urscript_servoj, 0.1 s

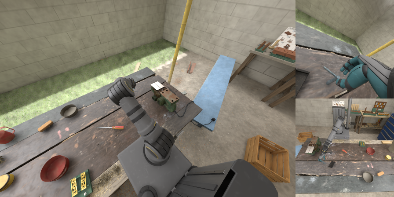R joints -12 52 -36 91 22 12 24, 588 -177 892, 6 2 -100, 68 -73 2, 22, tips 13 22 105, 20 57 105, 5 56 106. Torso joints 593. Base. Head -38 52. Camera -1 112 1559, 49 -39 -78, -62 -78 0
servoj([-0.2159, 0.9038, -0.6295, 1.5816, 0.3848, 0.2119, 0.4163])
rq_move(185)
set_thumb([0.013, 0.022, 0.105])
set_index([0.020, 0.057, 0.105])
set_middle([0.005, 0.056, 0.106])
set_torso([0.593])
set_base([0.000, 0.000, 0.0000])
set_head([-0.6689, 0.8994])

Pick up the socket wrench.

servoj([-0.1297, 0.8842, -0.5425, 1.5448, 0.3291, 0.2284, 0.2885])
rq_move(186)
set_thumb([0.013, 0.022, 0.104])
set_index([0.020, 0.056, 0.105])
set_middle([0.005, 0.057, 0.106])
set_base([0.000, 0.000, -0.0001])
set_head([-0.6675, 0.8993])
